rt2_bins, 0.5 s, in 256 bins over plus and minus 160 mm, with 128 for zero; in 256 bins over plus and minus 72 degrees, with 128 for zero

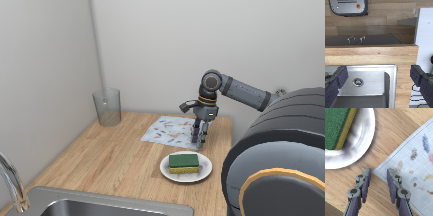R 550 -402 34, 20 12 -97, 60 -80 3, 30. L 402 337 236, 0 0 -100, 0 100 0, 106. Camera 440 455 546, 24 -88 -40, -97 -24 -6

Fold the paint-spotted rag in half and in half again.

0 128 128 119 128 128 128 183 128 128 128 128 128 128 0
